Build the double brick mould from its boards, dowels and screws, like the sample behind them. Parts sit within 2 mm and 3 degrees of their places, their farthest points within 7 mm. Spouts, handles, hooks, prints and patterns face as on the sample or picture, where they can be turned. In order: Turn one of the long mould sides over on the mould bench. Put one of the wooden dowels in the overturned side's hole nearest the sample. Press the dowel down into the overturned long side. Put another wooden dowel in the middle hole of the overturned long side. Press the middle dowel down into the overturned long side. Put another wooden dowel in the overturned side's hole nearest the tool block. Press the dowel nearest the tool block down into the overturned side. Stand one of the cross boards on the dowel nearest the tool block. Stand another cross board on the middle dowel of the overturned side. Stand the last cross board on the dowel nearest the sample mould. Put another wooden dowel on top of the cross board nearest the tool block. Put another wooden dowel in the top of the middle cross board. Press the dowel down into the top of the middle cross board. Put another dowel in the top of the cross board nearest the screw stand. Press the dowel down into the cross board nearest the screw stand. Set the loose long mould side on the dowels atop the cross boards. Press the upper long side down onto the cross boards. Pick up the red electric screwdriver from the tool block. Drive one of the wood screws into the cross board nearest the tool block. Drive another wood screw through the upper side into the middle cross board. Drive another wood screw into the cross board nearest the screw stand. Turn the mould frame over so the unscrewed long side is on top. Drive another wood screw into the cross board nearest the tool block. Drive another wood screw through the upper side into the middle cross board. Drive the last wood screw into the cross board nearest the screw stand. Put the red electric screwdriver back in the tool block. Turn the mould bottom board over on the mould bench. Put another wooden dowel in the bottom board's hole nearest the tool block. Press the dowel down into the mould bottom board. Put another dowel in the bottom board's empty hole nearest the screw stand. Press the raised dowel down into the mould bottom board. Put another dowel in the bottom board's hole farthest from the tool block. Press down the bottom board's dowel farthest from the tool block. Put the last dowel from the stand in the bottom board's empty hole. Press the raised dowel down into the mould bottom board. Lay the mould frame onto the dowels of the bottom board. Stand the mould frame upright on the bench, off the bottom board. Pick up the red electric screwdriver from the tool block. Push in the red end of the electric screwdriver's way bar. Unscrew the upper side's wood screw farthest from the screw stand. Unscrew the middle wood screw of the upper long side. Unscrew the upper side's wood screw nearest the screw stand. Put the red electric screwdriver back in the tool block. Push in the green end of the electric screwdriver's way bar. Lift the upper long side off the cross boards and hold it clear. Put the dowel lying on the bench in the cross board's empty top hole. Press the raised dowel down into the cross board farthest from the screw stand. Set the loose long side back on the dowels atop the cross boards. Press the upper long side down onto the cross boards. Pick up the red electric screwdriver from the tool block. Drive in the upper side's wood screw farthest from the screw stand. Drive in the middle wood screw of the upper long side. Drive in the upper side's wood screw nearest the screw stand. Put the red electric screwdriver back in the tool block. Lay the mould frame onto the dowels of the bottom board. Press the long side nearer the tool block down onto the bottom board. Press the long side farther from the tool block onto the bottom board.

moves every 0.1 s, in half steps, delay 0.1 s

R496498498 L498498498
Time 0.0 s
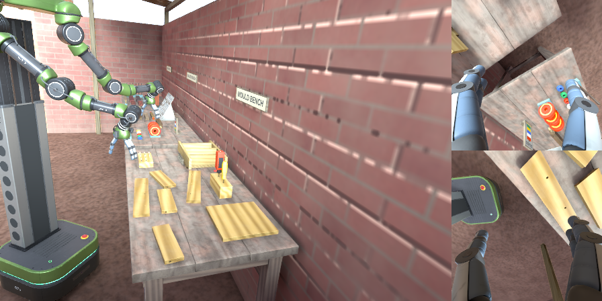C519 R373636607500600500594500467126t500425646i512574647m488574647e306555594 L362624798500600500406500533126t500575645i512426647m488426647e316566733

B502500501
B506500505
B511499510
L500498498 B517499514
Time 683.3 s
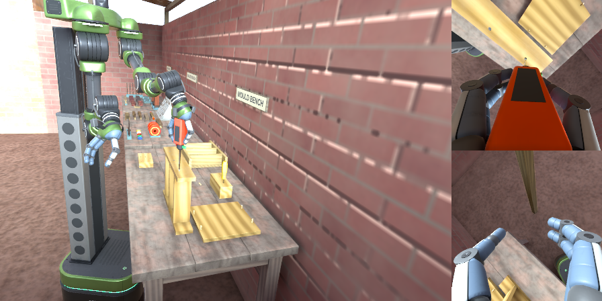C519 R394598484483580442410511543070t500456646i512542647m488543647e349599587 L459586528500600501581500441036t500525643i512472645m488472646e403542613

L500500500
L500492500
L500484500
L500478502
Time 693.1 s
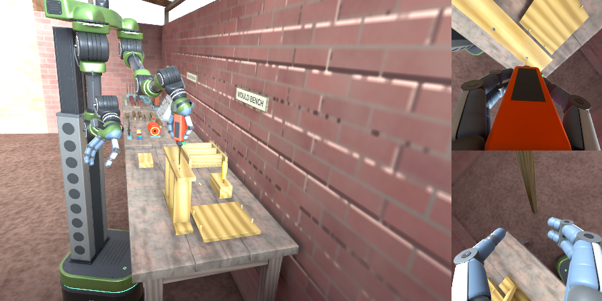C519 R394598483482580442410511543070t500456646i512542647m488543647e349599587 L458583529500600499582500442036t500526644i512473645m488473646e402545614

L502504502498500500500
L502508504
L500508504
L498508504
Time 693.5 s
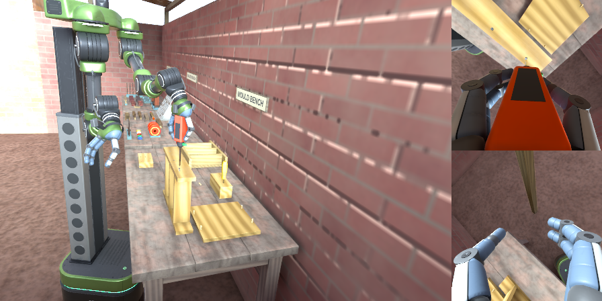C519 R394598483482580442410511543070t500456646i512542647m488543647e349599587 L459584529500600499582499442036t500526644i512473645m488473646e403545614

L496506502
L496504502
L496504502
L496506502
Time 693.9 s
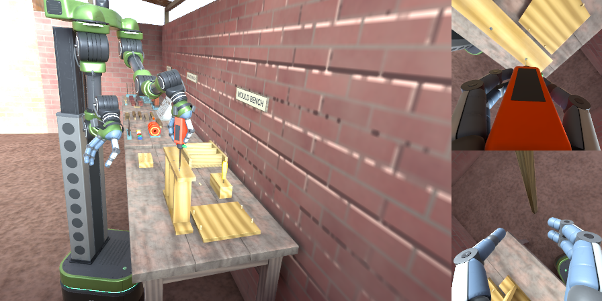C519 R394598483482580442410511543070t500456646i512542647m488543647e349599587 L459586529500600499582500442036t500526644i512473645m488473646e402546614

L498510502
L498514504
L498520504
L498524504
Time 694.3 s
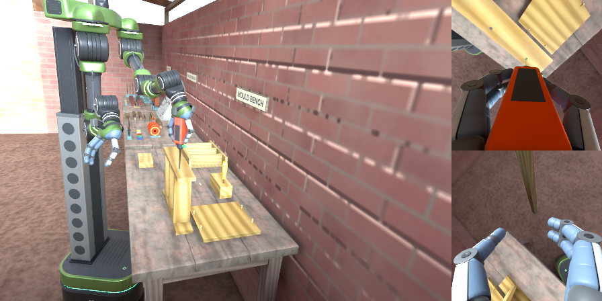C519 R394598484483580442410511543070t500456646i512542647m488543647e349599587 L458586529500600499582499442036t500526644i512473645m488473646e402545614

L498522502
L498524502
L498526504
L498526504
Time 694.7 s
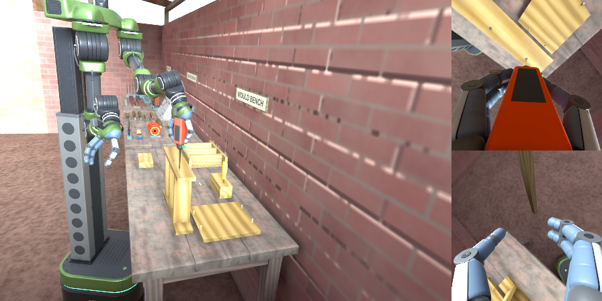C519 R394598484483580442410511543070t500456646i512542647m488543647e349599587 L458586529500600499581499442036t500525644i512473645m488473646e403545614

hold
hold
hold
hold
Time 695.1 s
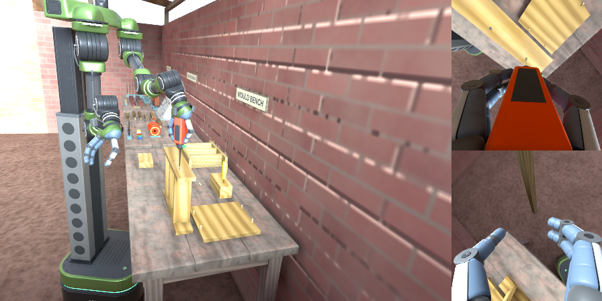C519 R394598484483580442410511543070t500456646i512542647m488543647e349599587 L458586529500600499581499442036t500525644i512473645m488473646e403544614

hold
hold
L498526504
L498524504
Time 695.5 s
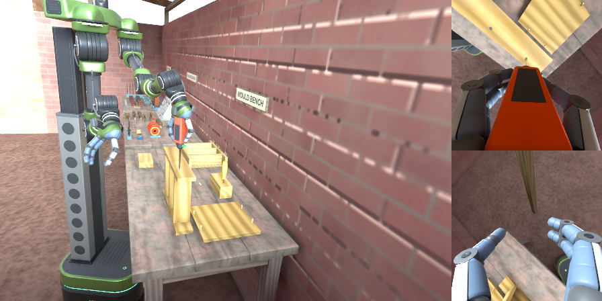C519 R394598484483580442410511543070t500456646i512542647m488543647e349599587 L458585529500600499581499442036t500525644i512473645m488473646e403544614

L498524504
L498522504
L498522504
L498522504
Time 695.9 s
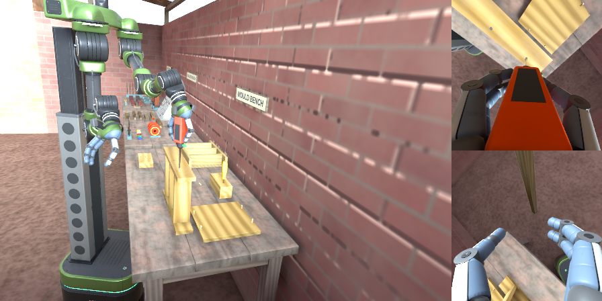C519 R394598484483580442410511543070t500456646i512542647m488543647e349599587 L458585529500600499581499442036t500525644i512473645m488473646e403544614

L498520504
hold
hold
L498520504
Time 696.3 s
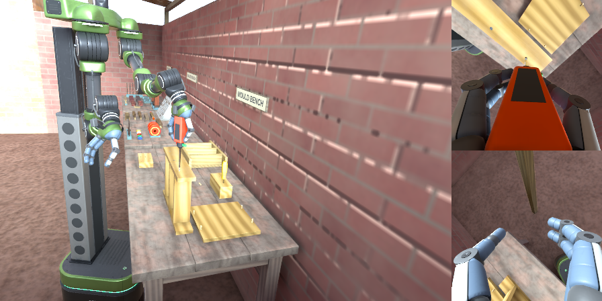C519 R394598484483580442410511543070t500456646i512542647m488543647e349599587 L459585529500600499581499442036t500525644i512473645m488473646e403544614

hold
hold
L498520506
hold
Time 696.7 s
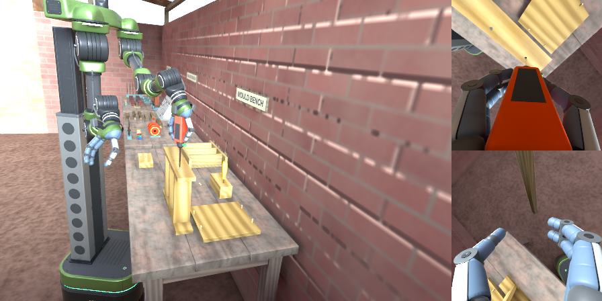C519 R394598484483580442410511543070t500456646i512542647m488543647e349599587 L459584528500600499581499442036t500526644i512473645m488473646e403544614

hold
L496522506
hold
hold
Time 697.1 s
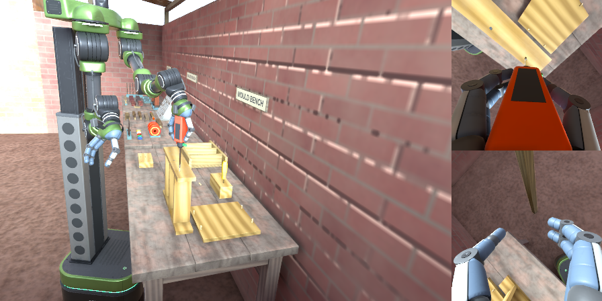C519 R394598484483580442410511543070t500456646i512542647m488543647e349599587 L459584529500600498581499442036t500526644i512473645m488473646e403544614

L496518504
hold
hold
L496520506
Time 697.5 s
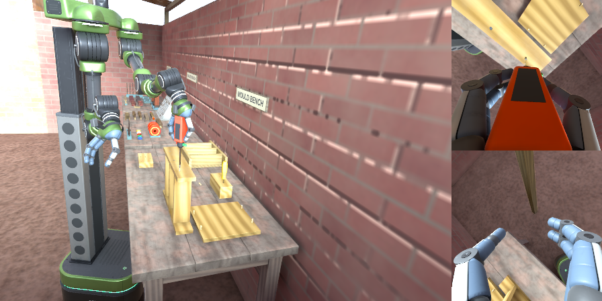C519 R394598484483580442410511543070t500456646i512542647m488543647e349599587 L459584529500600498581499442036t500526644i512473645m488473646e403544614

hold
hold
hold
hold
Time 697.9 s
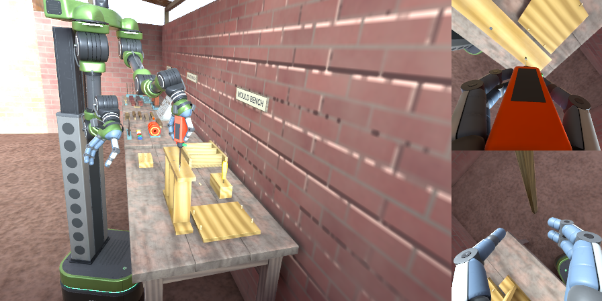C519 R394598484483580442410511543070t500456646i512542647m488543647e349599587 L459584529500600498581499442036t500526644i512473645m488473646e403545614

hold
hold
hold
hold
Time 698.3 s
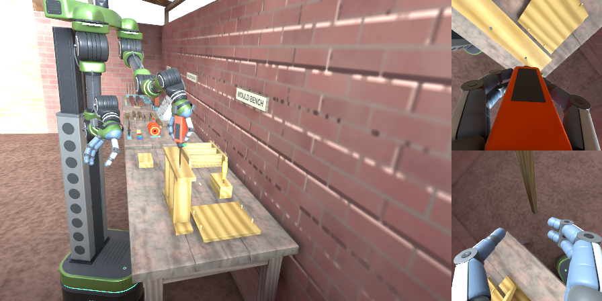C519 R394598484483580442410511543070t500456646i512542647m488543647e349599587 L459584529500600498581499442036t500526644i512473645m488473646e403545614

hold
hold
hold
hold
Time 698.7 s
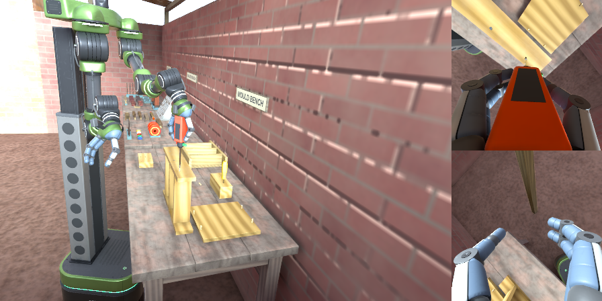C519 R394598484483580442410511543070t500456646i512542647m488543647e349599587 L459584529500600498581499442036t500526644i512473645m488473646e403545614

hold
hold
hold
L496514504
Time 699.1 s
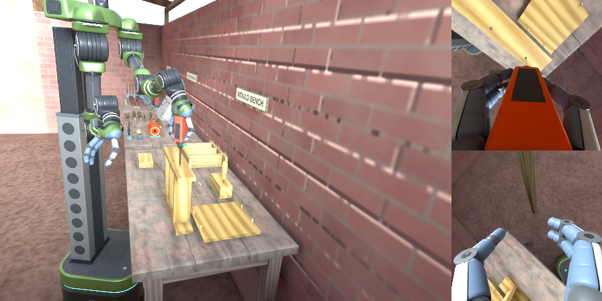C519 R394598484483580442410511543070t500456646i512542647m488543647e349599587 L459584529500600498581499442036t500526644i512473645m488473646e403545614

L496508504
L496504504
L496500504
L496498506
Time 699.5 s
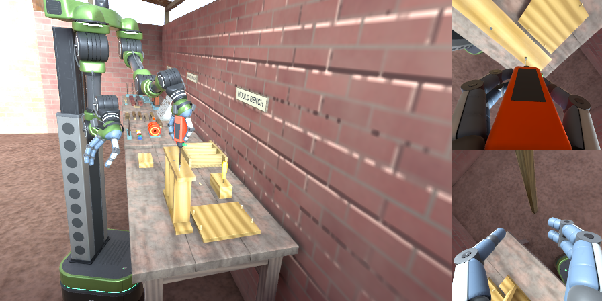C519 R394599483482580442410511543070t500456646i512542647m488543647e349599587 L459584529500600499582499442036t500526644i512473645m488473646e403545614

hold
hold
hold
hold
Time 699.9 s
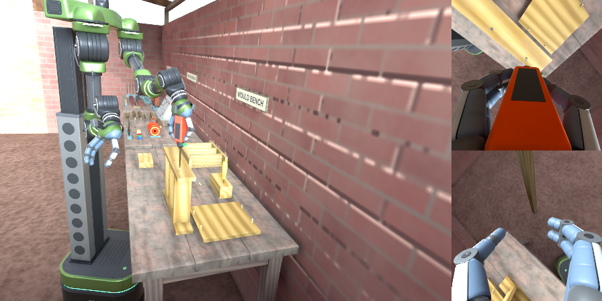C519 R394598484482580442410511543070t500456646i512542647m488543647e349599587 L459584529500600499582499442036t500526644i512473645m488473646e403545614

hold
hold
L498496502
L498492502
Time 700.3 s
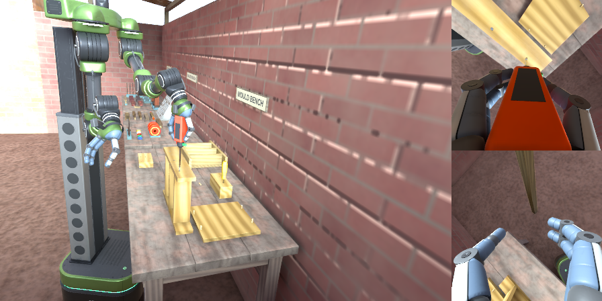C519 R394598483482580442410511543070t500456646i512542647m488543647e349599587 L459584529500600499582499442036t500526644i512473645m488473646e403545614

hold
L496490504
L494490508
L495490510
L495492512
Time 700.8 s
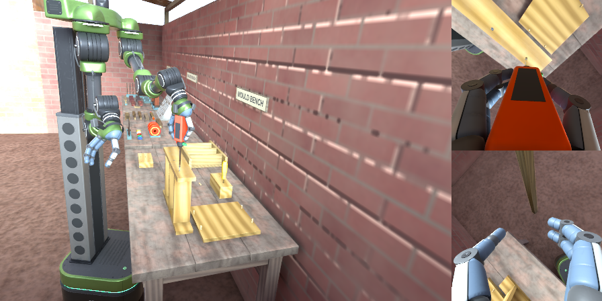C519 R394599483482580442410511543070t500456646i512542647m488543647e349599587 L459583529500600499582499442036t500526644i512473645m488473646e402546614

L495492512
L495492512
L495494512
L495494512
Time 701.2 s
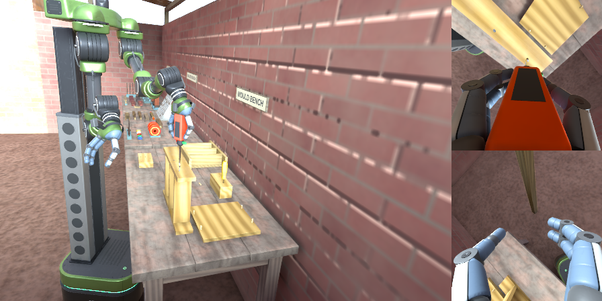C519 R394598484482580442410511543070t500456646i512542647m488543647e349599587 L458583531500600499582499442036t500526644i512473645m488474646e402548615

L493494512
L493490514
L491490517
L493492514
